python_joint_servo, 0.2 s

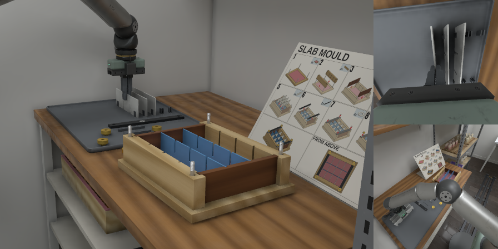R joints 3 62 35 70 -36 59 -54, 665 174 56, 0 0 -100, 100 0 0, 2. Torso joints 585. Base. Camera 123 -1202 400, 47 84 -29, 88 -48 2
arm.servo_j([0.053, 1.075, 0.606, 1.219, -0.620, 1.033, -0.951])
arm.gripper.move(0.002)
torso.move(0.585)
base.move(0.000, 0.000, 0.000)

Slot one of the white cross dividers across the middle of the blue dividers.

arm.servo_j([0.055, 1.062, 0.610, 1.221, -0.615, 1.043, -0.953])
arm.gripper.move(0.000)
